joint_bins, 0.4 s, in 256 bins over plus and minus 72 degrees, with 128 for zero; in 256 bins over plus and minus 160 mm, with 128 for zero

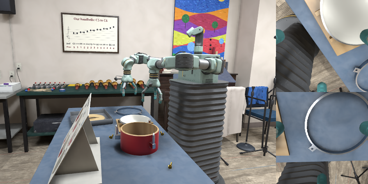R joints 99 39 -103 95 -114 98 -23, 528 -212 177, 0 0 -100, -66 -75 0, 119, tips 0 -68 147, 59 34 147, -58 33 147. L joints 96 24 -97 112 -119 101 46, 434 67 176, 1 1 -100, 98 -18 0, 120, tips 0 68 147, 58 -34 147, -59 -34 146. Torso joints 388. Base. Camera 1013 1220 462, -37 -91 -18, -93 37 2

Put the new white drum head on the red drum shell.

128 128 128 128 128 128 128 215 128 128 128 128 128 128 128 128 128 128 128 128 128 128 128 128 215 128 128 128 128 128 128 128 128 128 128 159 204 119
